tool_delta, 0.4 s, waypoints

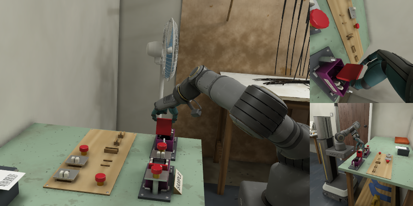R 54 367 1005, 6 85 53, -99 0 10, 29, tips 13 10 105, 13 67 105, 5 37 53. Base. Camera 485, 2 30 96, 100 -6 0

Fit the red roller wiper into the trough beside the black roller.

R499494503500500500485t501519497i502481497m500500500 B500500500
